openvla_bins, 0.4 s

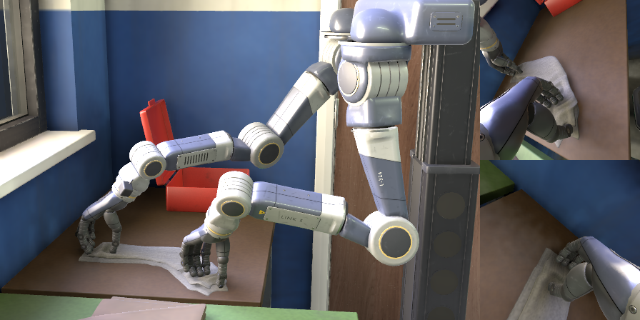R -322 203 1445, 0 97 24, -100 -1 5, 40, tips 15 19 124, 21 74 125, 4 75 125, -13 75 121, -27 77 109. L -58 240 1304, 0 97 24, 53 21 -82, 49, tips 15 -15 125, 21 -79 125, 4 -79 125, -13 -79 122, -28 -81 109. Base. Camera 1362, 0 -97 -24

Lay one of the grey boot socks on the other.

124 127 128 128 128 128 106 128 128 128 128 128 128 128 128 128 128 128 128 128 128 128 130 128 124 128 128 128 128 128 128 128 128 128 128 128 129 128 128 128 128 128 128 128 128 128 128
